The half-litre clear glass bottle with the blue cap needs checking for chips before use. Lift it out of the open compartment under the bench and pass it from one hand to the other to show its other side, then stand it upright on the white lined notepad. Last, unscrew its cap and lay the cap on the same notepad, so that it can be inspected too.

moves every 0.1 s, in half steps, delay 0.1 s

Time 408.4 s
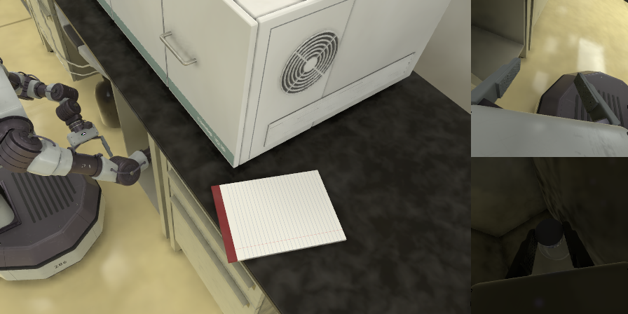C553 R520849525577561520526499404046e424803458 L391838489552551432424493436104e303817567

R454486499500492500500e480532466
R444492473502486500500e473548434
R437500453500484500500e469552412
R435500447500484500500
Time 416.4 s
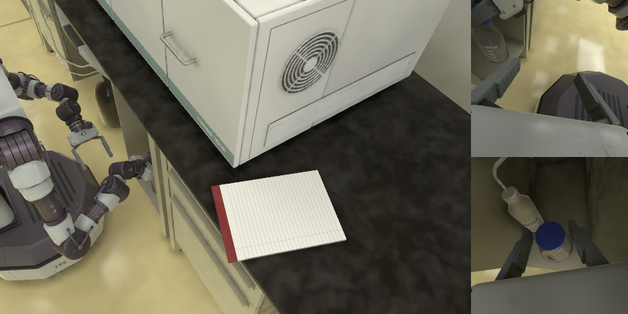C553 R453850499552562559575500434066e390822398 L391838489552551432424494436104e303817567

R486484484
R465458460 L502500500
R449444457506492500538 L516506498502494504500
R444454477516482504500 L538518496506482508500
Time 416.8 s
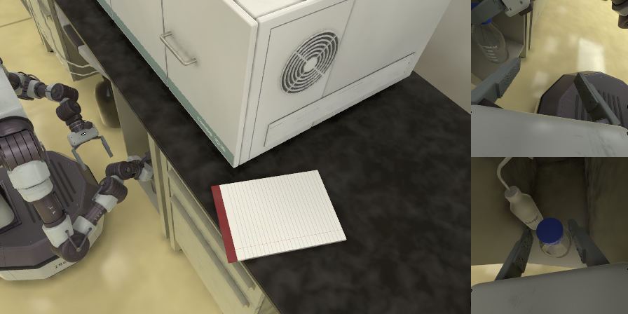C553 R448844494552562559575500434066e390818389 L392838489553552433424493436104e304817567

R444460483522476504500 L558528493508474512500
R442454473522476502500 L568532489508470514500
R445448457520476500500 L574530487510468514500
R451448447518474500500 L574528485510466512500
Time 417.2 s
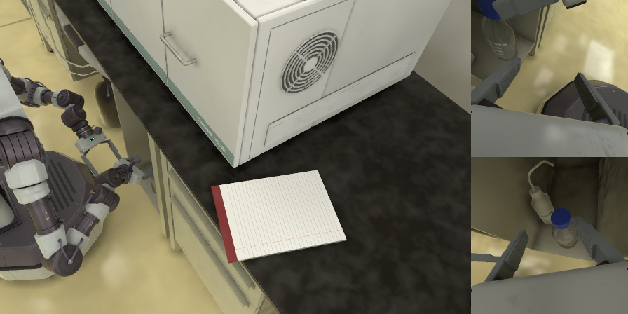C553 R436835488540553575585510448096e388806371 L405844488559560446438491422104e315822557

R461450444516474498500 L574526489510466510500
R471448444514474500500e497402428 L572526497512466510500
R479448450512474502500 L568520507512466508500
R481450460512476502500 L562516515512466506500
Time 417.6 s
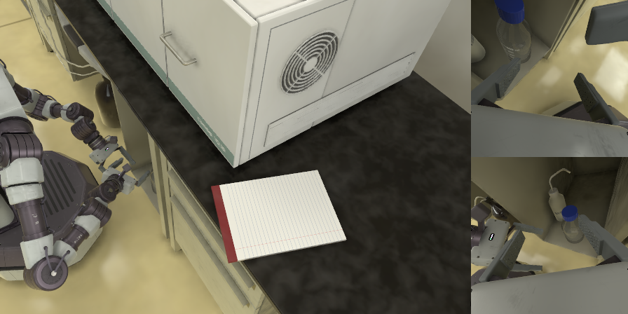C553 R429824476524544586593515466104e388785355 L421850486565568466460493409104e325826543

R480458470512478502500 L552510519510468504500
R474466478512480504500 L542498517510470502500
R470472482510482506500 L532490514508474498500
R470476484510484506500 L526490512506478494500
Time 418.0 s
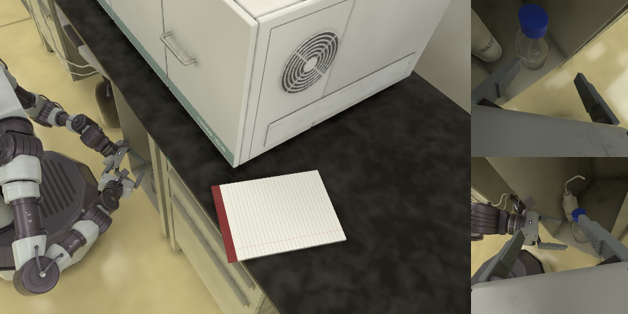C553 R424816470509537592596520482104e387775350 L431852489568572486481499402104e333824542

R470480486512484506500 L524494512504480492500
R468480488514484506500e478510498 L524498514502480488500
R468480486514484506500e470524502 L524504518500482484500
R466480486516482508500e470530504 L524508526498486480500
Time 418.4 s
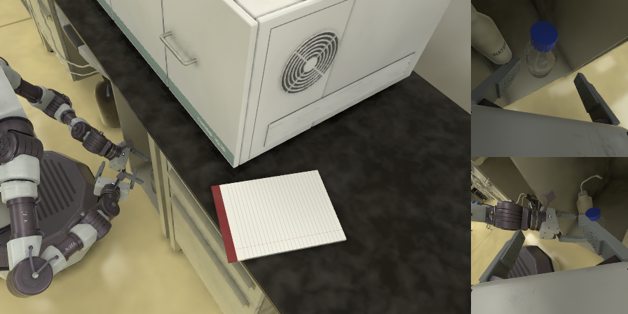C553 R417812467497529596597526496104e382776349 L437851491574567498495502400104e345816550

R472484490512486506500e482520504 L518508524496490484500
R486492496506494504500e494508502
Re500504502
L500498500500500498500
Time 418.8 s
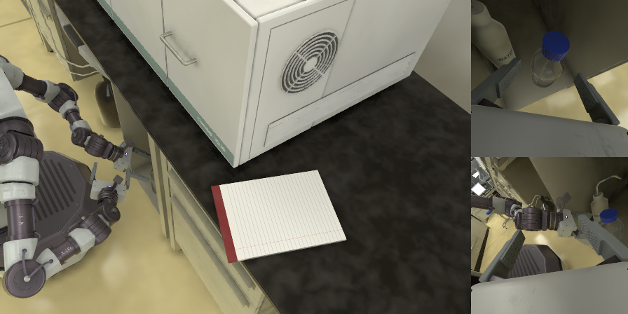C553 R413810466488522597595530505104e380778350 L440853495579561501501500400104e347814552

hold
hold
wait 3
R498500502
hold
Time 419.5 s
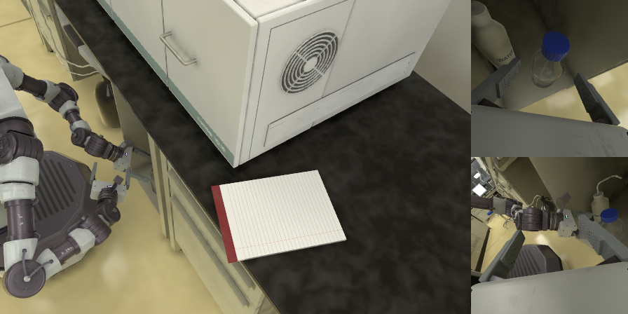C553 R413810466488522597595530505104e380779350 L440853495580560501501500400104e347814552

hold
R498498500
hold
L502502500
L512514500
L526528500
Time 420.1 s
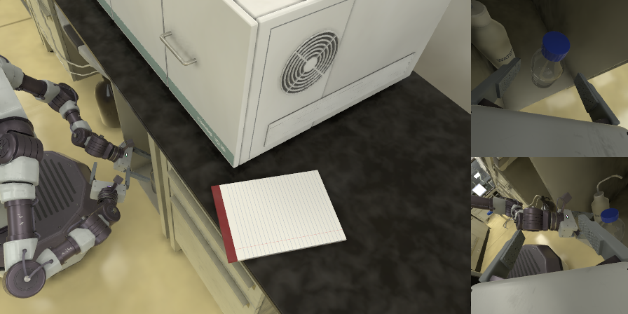C553 R413810466488522597595530505104e380779350 L441854495580560501501500400104e347814551

L532536500
L532538500
L534536502
L536532500
